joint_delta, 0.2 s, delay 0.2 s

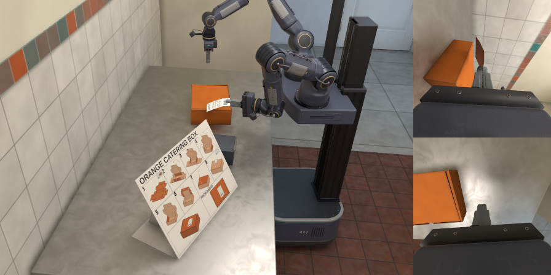R joints -5 39 -6 82 -19 60 10, 543 -227 182, 0 0 -100, 1 -100 0, 0. L joints 24 55 -6 137 -47 -89 67, 453 174 145, 92 -39 -9, 9 -1 100, 0. Torso joints 556. Base. Camera 592 1837 1046, -2 -83 -55, -100 1 2

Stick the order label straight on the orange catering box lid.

R501501500501500498500500 L382592634486725465408499 T501 B500500500
